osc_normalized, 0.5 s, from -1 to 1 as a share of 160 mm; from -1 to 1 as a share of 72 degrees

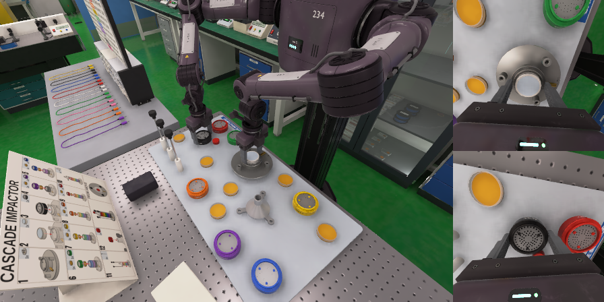R 438 -228 31, 0 0 -100, -97 -25 0, 77. L 364 24 67, 0 0 -100, -100 -8 0, 66. Base. Camera 728 465 652, -36 -62 -70, -82 56 -7

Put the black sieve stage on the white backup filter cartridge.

[-0.087, 0.290, 0.433, 0.000, 0.000, 0.000, -0.22, 0.345, 0.278, 0.178, 0.000, 0.000, 0.001, -0.65, 0.000, 0.000, 0.000]
